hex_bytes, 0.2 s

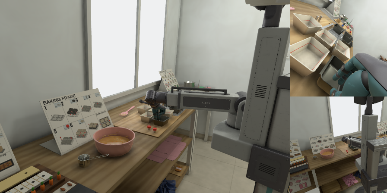R 108 499 1328, 6 99 12, 51 -13 85, 16, tips 15 32 122, 24 63 123, 6 63 123, -8 32 78, -18 32 70. Base. Camera 570, 1 25 97, 100 -4 0

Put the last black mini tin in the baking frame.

800800800800800800D32800800800800800800800800800800800800800800800800800800
